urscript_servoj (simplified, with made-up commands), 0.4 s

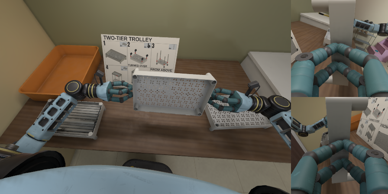R joints -2 58 -7 98 146 -75 16, 413 -217 202, 7 100 -4, 94 -8 -32, 0, tips 19 1 129, 19 10 132, -19 9 132, -19 0 127. L joints -6 42 -5 115 124 -63 30, 399 112 200, 14 -99 -4, -94 -15 32, 0, tips 19 1 128, 19 -8 130, -19 -8 131, -19 1 128. Torso joints 641. Base. Head 8 56. Camera 123 9 589, 55 8 -83, 14 -99 0
right: servoj([-0.0287, 1.0209, -0.1174, 1.7141, 2.5495, -1.3144, 0.2792])
right: rq_move(255)
right: set_thumb([0.019, 0.001, 0.129])
right: set_index([0.019, 0.010, 0.132])
right: set_middle([-0.019, 0.009, 0.132])
right: set_ring([-0.019, 0.000, 0.127])
left: servoj([-0.1114, 0.7321, -0.0850, 2.0067, 2.1599, -1.0922, 0.5290])
left: rq_move(255)
left: set_thumb([0.019, 0.001, 0.128])
left: set_index([0.019, -0.008, 0.130])
left: set_middle([-0.019, -0.008, 0.131])
left: set_ring([-0.019, 0.001, 0.128])
set_torso([0.641])
set_base([0.000, 0.000, 0.0000])
set_head([0.1395, 0.9773])

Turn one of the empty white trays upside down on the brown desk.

right: servoj([0.0669, 0.8896, -0.1150, 1.6345, 2.4581, -1.4675, 0.0294])
right: set_thumb([0.019, 0.004, 0.126])
right: set_index([0.019, -0.006, 0.124])
right: set_middle([-0.019, -0.006, 0.124])
right: set_ring([-0.019, 0.005, 0.124])
left: servoj([0.1295, 0.6153, -0.1869, 1.7730, 2.1688, -1.3469, 0.2012])
left: set_thumb([0.019, -0.019, 0.116])
left: set_index([0.019, 0.027, 0.105])
left: set_middle([-0.019, 0.029, 0.105])
left: set_ring([-0.019, -0.029, 0.106])
set_base([0.000, 0.000, 0.0001])
